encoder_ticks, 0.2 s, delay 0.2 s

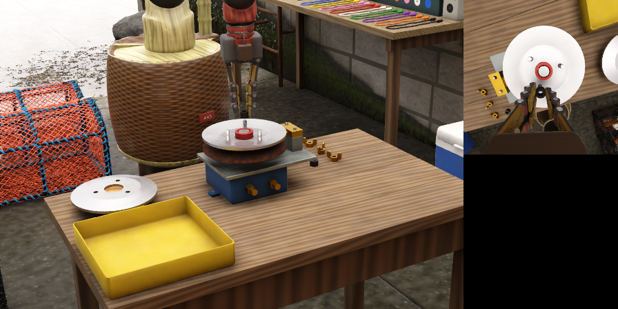R joints 20 20 30 82 0 47 10, 613 -205 189, 0 0 -100, -49 -87 0, 19. Torso joints 263. Base. Camera 1846 -1271 727, -71 59 -37, 65 76 -4
2270,2278,2389,2979,2050,2588,2159,19,263,0,0,2048

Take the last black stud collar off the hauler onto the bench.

2266,2270,2385,2982,2050,2596,2163,0,263,0,0,2048
